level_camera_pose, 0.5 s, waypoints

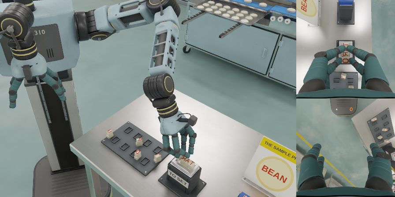R -298 497 616, 0 100 0, 97 0 26, 112, tips 19 -66 131, 19 66 131, -19 66 131, -19 -66 131. L 120 662 562, 38 87 -33, -66 0 -75, 0, tips 19 9 129, 19 -7 129, -19 -16 131, -19 16 131. Base. Camera 813, 1 63 78, 100 -2 0
R425624404500600500597500526112t500500500i500500500m500500500r500500500 L530666390538587467434500425000t500500500i500500500m500500500r500500500 B500500500

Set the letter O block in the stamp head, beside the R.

L530669390538587467434500425000t500498500i500503499m500509496r500491497
